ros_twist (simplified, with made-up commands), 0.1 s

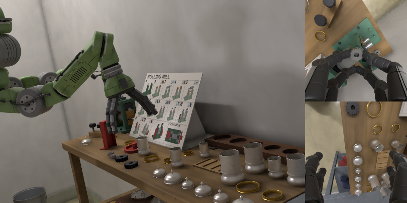R 380 -499 184, 14 -15 -98, 99 1 14, 126, tips 18 -74 147, 18 74 147, -18 74 147, -18 -74 147. L 634 182 171, 8 -7 -99, 64 77 0, 16, tips 18 16 145, 18 -16 146, -18 -3 146, -18 6 146. Base. Camera -134 -1593 430, 47 87 -16, 85 -50 -17

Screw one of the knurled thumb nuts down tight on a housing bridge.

right_twist: {linear: {x: 0.000, y: 0.000, z: 0.000}, angular: {x: 0.00, y: 0.00, z: 0.00}}
right_gripper: {position: 0.126}
right_thumb: {thumb_x: 0.000, thumb_y: 0.000, thumb_z: 0.000}
right_index: {index_x: 0.000, index_y: 0.000, index_z: 0.000}
right_middle: {middle_x: 0.000, middle_y: 0.000, middle_z: 0.000}
right_ring: {ring_x: 0.000, ring_y: 0.000, ring_z: 0.000}
left_twist: {linear: {x: -0.015, y: -0.006, z: 0.000}, angular: {x: -0.02, y: 0.00, z: -1.34}}
left_gripper: {position: 0.001}
left_thumb: {thumb_x: 0.000, thumb_y: 0.000, thumb_z: 0.000}
left_index: {index_x: 0.000, index_y: 0.000, index_z: 0.000}
left_middle: {middle_x: 0.000, middle_y: 0.000, middle_z: 0.000}
left_ring: {ring_x: 0.000, ring_y: 0.000, ring_z: 0.000}
cmd_vel: {linear: {x: 0.000, y: 0.000}, angular: {z: 0.00}}
